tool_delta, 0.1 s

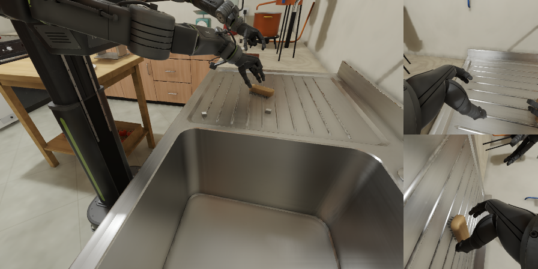R 196 260 691, 48 74 -47, 70 0 72, 68, tips 13 -1 105, 20 78 105, 5 81 105, -8 34 56, -18 33 50. L 229 181 895, 17 77 -62, -96 0 -26, 71, tips 13 2 104, 20 -81 105, 6 -80 106, -8 -34 55, -18 -33 50. Camera 1203, -1 58 81, 100 2 0

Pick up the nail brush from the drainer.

R509500519500500500493t500504500i500495500m500495500r500500500l501500501 L500500500500500500501t500500500i500500500m500500500l500500500
